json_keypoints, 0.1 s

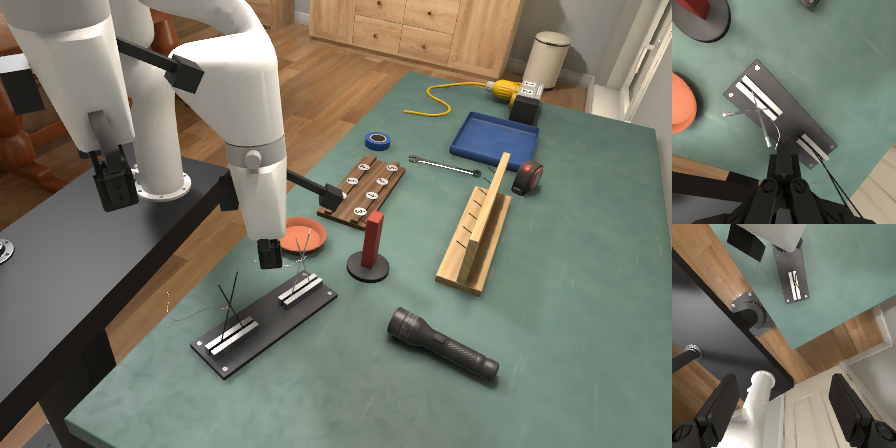R 368 -142 321, -1 6 -100, 78 -62 -4, 89. L 474 14 120, 15 -8 -98, 37 -92 14, 0. Camera 699 -477 601, -20 76 -62, 95 31 8
{"right": {"points": [369.1, -149.0, 440.8, 325.8, -108.3, 323.2, 411.0, -176.2, 318.9]}, "left": {"points": [455.6, 24.5, 237.7, 477.7, 5.2, 120.9, 470.3, 23.6, 118.2]}}

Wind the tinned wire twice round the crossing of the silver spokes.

{"right": {"points": [369.3, -148.8, 440.9, 326.0, -108.2, 323.2, 411.2, -176.1, 319.0]}, "left": {"points": [416.8, 69.7, 217.5, 453.9, 38.3, 107.3, 447.2, 56.3, 101.7]}}
